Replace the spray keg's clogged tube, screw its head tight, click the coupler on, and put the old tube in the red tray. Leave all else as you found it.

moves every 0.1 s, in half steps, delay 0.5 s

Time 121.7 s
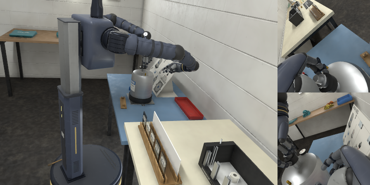C525 R560627633414550497496500600016t515525624i516568626m506544574r490540566l479539560e561573553 L524624643500600500483500598034t515478624i524429625m507430625r490458556l478458551e454557701

L496498494
L500498494
hold
L502498496
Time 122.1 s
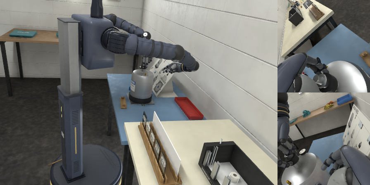C525 R560627633414550497496500600016t515525624i516568626m506544574r490540566l479539560e561573553 L524625644500600500483500598034t516478624i524429625m507429625r490458556l478458551e454557701

L504498496
L504498498
L502498500
L500498500
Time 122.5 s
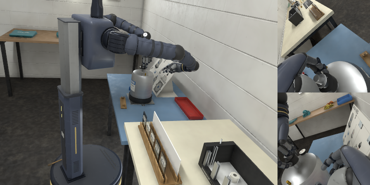C525 R560627633414550497496500600016t515525624i516568626m506544574r490540566l479539560e561573553 L523625643500600500483500598034t515479624i524429625m506430625r490458556l478458551e454557701

L498498500
hold
hold
L498502500
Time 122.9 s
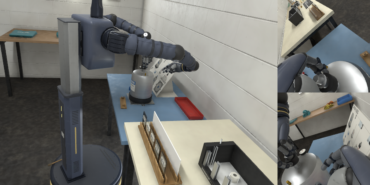C525 R560627633414550497496500600016t515525624i516568626m506544574r490540566l479539560e561573553 L524625643500600500483500598034t516479624i524429625m506430625r490458556l478458551e454557701

L498504500
L498506500
L500504500
hold
hold
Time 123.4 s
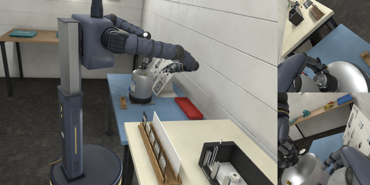C525 R560627633414550497496500600016t515525624i516568626m506544574r490540566l479539560e561573553 L524625643500600500483500598034t516479624i524429625m507430625r490458556l478458551e454557701

L498502500500504500500
L498502500500506500500
L498502500500508502500
L498502500500514502500
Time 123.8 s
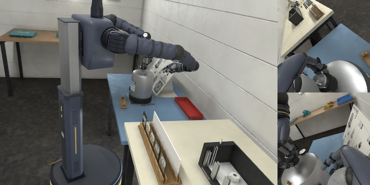C525 R560627633414550497496500600016t515525624i516568626m506544574r490540566l479539560e561573553 L524626644500600500483500598034t515479624i524429625m506430625r490458556l478458551e454558701

L498502500500524500500
L498502500500536500500
L498502500502564500500
L498502500502590500500e569512457
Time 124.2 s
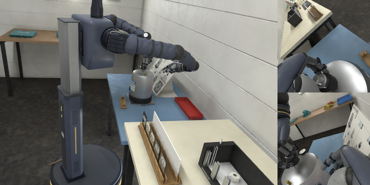C525 R560627633414550497496500600016t515525624i516568626m506544574r490540566l479539560e561573553 L524626644500600500485500599034t515478624i524429625m506430625r490458556l478458551e454558701

L500502500500602500500
L500502502500604500500e573502443
L498502502500602500500
L498502502502602500500e555492445
